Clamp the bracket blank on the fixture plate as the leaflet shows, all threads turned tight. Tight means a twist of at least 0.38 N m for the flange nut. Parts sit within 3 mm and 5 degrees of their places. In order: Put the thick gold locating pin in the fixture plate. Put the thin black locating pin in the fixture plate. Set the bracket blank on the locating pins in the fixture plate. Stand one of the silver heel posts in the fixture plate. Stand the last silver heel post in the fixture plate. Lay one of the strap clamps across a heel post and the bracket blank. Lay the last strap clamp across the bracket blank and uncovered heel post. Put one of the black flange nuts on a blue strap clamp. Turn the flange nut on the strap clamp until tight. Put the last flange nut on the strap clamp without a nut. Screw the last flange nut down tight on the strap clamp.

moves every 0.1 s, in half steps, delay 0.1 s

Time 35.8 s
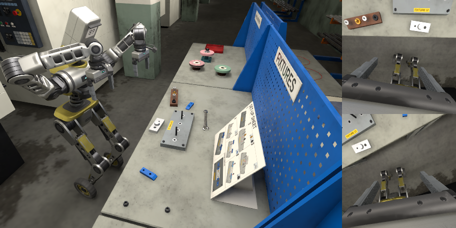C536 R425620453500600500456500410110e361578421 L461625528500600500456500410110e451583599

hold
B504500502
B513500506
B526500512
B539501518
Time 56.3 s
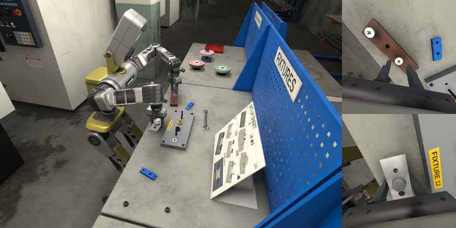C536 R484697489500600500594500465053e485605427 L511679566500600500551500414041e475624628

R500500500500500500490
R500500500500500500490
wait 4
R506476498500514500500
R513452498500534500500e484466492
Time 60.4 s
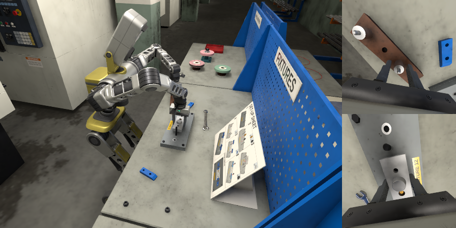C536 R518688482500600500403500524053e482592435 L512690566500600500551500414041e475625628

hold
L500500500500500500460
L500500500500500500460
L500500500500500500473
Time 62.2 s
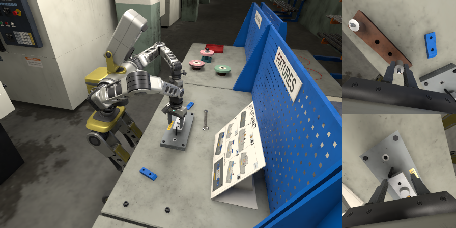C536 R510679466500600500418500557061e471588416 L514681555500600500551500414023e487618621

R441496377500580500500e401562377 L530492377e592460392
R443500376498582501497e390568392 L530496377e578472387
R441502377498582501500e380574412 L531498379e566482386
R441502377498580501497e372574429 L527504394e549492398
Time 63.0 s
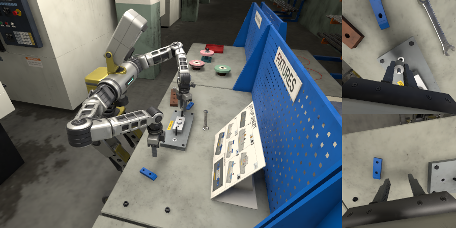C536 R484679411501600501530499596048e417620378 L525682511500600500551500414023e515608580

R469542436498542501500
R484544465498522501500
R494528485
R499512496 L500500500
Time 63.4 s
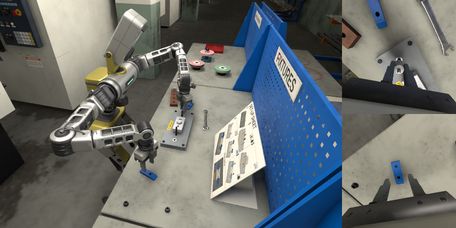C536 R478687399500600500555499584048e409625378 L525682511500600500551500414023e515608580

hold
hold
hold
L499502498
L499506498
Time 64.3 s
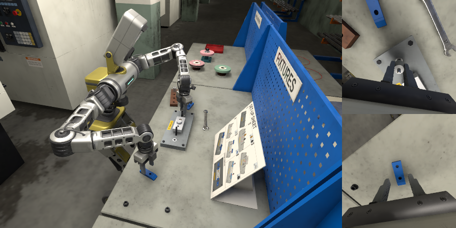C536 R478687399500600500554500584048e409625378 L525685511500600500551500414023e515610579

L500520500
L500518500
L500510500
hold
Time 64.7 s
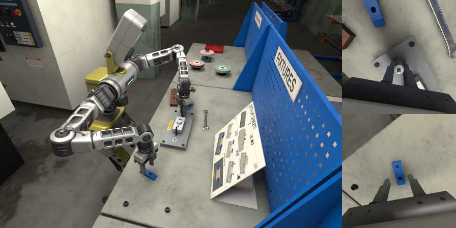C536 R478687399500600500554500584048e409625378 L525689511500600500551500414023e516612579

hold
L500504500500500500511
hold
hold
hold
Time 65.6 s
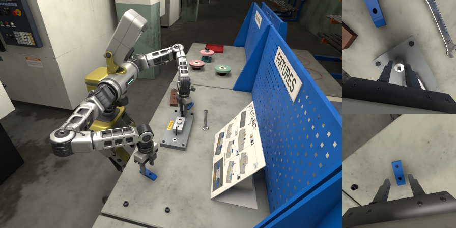C536 R478687399500600500554500584048e409625378 L525683511500600500551500414034e514608583

L485434595497516507503e451484600
L480456613497520507500e438498612
L480476623497524510503e429516610
L481486627497524510500
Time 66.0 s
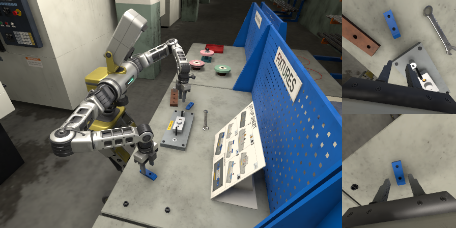C536 R478687399500600500554500584048e409625378 L522671529497600498542499409037e506607599

L479492628499524508500
L478496630500524510500
L479500631500524510500
L481504630500524510500
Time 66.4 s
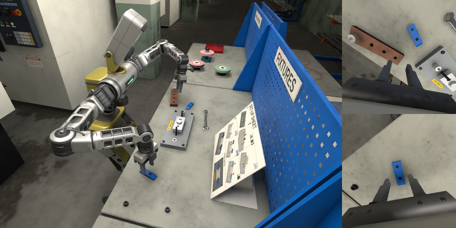C536 R478687399500600500554500584048e409625378 L518669556490599497525499403038e488615620

L481510630500524510504
L481518627501524509500
L483530606501520509500
L488546573502512506500
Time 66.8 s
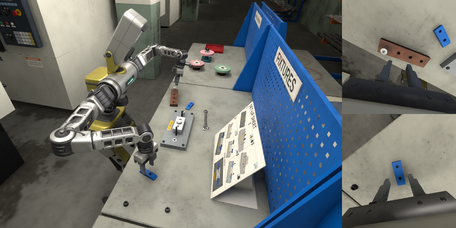C536 R478687399500600500554500584048e409625378 L514671583483599498508499400038e469626630

L494546539502506503500
L499528516
L500512503
L500504500
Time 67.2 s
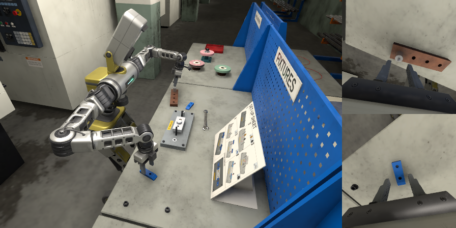C536 R478687399500600500554500584048e409625378 L513679593480598499502500400042e463630632

hold
hold
L501522502
L502544503
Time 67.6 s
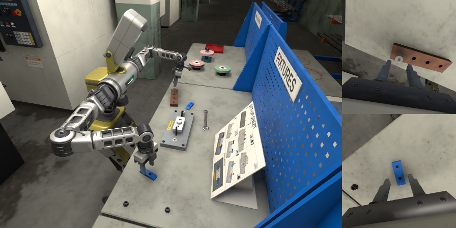C536 R478687399500600500554500584048e409625378 L513679593480598500502500400042e463630632

L502548503
L502540499
L502524499
L500512500
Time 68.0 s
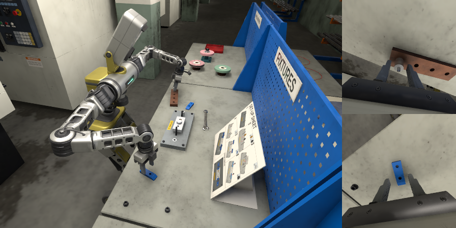C536 R478687399500600500554500584048e409625378 L513689593480598500502500400042e463629632

hold
hold
L500500500500500500460
L500500500500500500460
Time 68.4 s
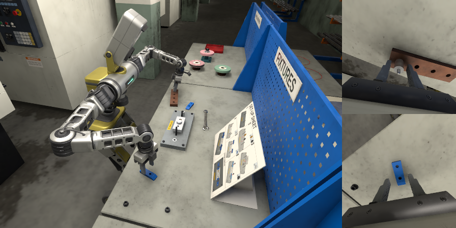C536 R478687399500600500554500584048e409625378 L513690593480598500502500400023e463630632

L500500500500500500477
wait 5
L500476500
L501452494
L499432468500492500500
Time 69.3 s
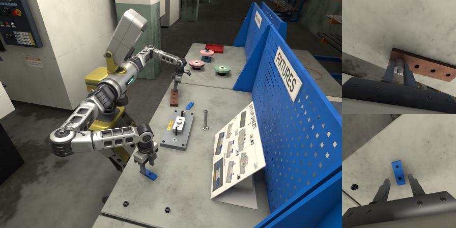C536 R478687399500600500554500584048e409625378 L513686593480598500502500400023e463629632

L499424437500482500500
L498432405500474500500
Re500502500 L497446384500470500500e570458474
L497458374498468501500e577446464
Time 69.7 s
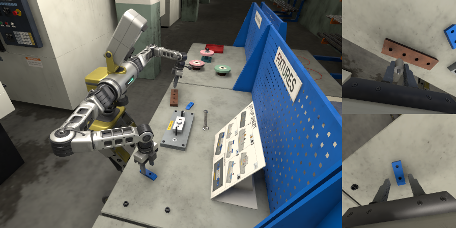C536 R478687399500600500554500584048e409625378 L513673581481598498513500401023e469626630

L499464372498466501500
L498470371498464501500
L498474368500464500500
L497478366499464498500
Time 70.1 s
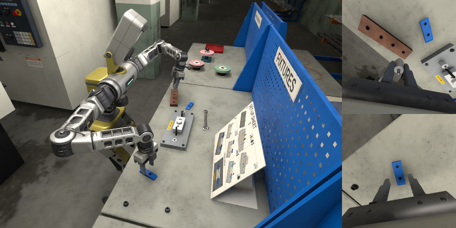C536 R478687399500600500554500584048e409626378 L512665551482598493540501408023e491611617

L499480365497464500500e571446414
L500482367497464500500e564448404
L500484367497464500500e555452396
L499488365497464500500e548460389
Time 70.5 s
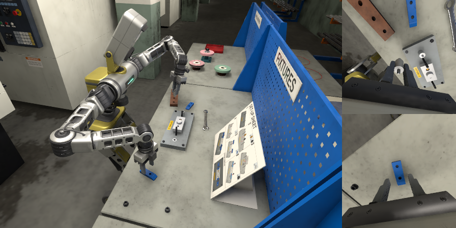C536 R478687399500600500554500584048e409626378 L511661526484598489559501420023e502603602

L502488366497464500500e540466385
L502492366497464500500e529470380
L502494366497464500500e520474377
L502498366499464498500e510480374
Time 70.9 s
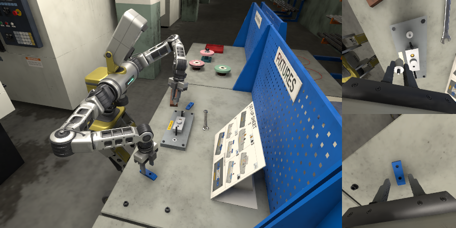C536 R478687399500600500554500584048e409626378 L511659495488598485580501440023e512594571

L502504366499464498500e502490373
L502514366499466498500e495502373
L501528371497466500500e488512378
L501560393497470500500
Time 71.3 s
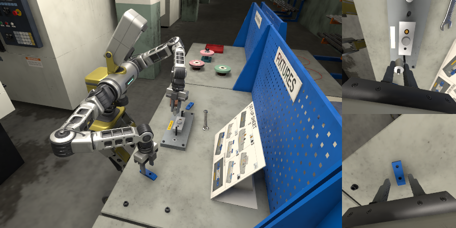C536 R478687399500600500554500584048e409626378 L510660470492598483591501459023e511593550

L505586418498478497500
L505590452498488497500
L505578479
L505550496497498500500
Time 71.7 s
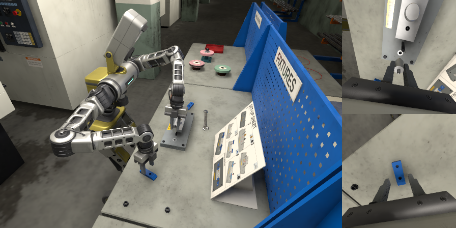C536 R478687399500600500554500584048e409626378 L510677452495598481597500475023e510603531

L504524499
hold
hold
L500500500
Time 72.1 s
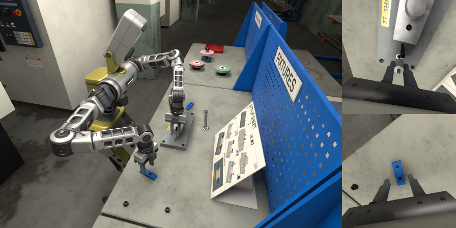C536 R478687399500600500554500584048e409626378 L510682452495598480597500476023e511604531

hold
R500504500
R498522501500502500500 L500502503
R500540503 L498506504
R501546502 L500512503
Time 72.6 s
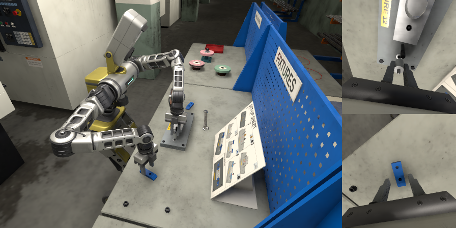C536 R478691399500600500555500583048e409626378 L510682452495598480597500476023e511604531

R500540500 L498516501
R500526500500500500500 L500518500
R500512500 L500520500
L500520500
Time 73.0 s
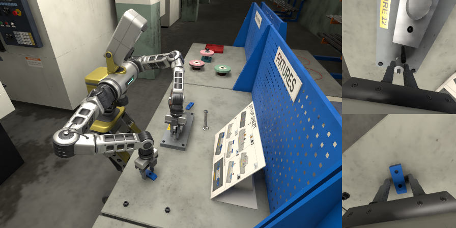C536 R478698399500600500555500584048e411626378 L510686452495598480597500476023e511606531

L500518500
L500510500
hold
R500500500500500500460
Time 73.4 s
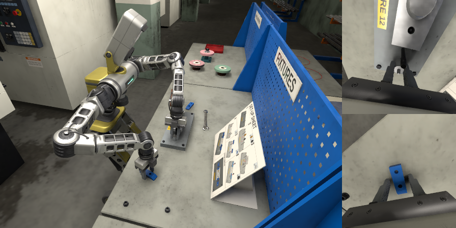C536 R478698399500600500555500584048e411626378 L510689452495598480597500476023e511608530

R500500500500500500460
R500500500500500500466
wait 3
L500504500500500500511
hold
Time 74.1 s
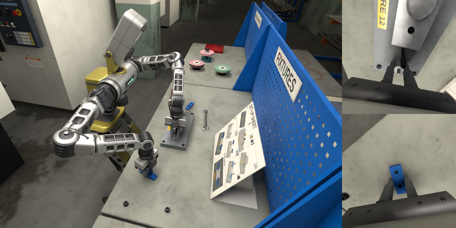C536 R478698399500600500555500584028e411626378 L510689452495598480597500476023e511608530

hold
hold
R504486505500496500500 L503486508502500499500
R507460513500488500500 L507462520503502500500
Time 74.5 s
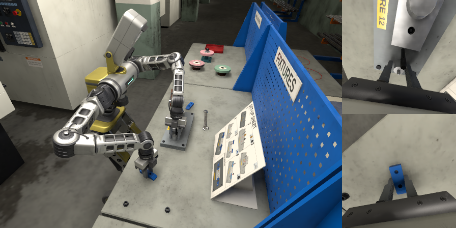C536 R478698399500600500555500584028e411626378 L510689452495598480597500476034e511607530

R520438535500470500500 L514448547503504500500
R536428563500444500500 L525454583504506499503e510456575
R549430585500422500500 L534464609506508498504
R556438598500410500500 L537472619508510497500
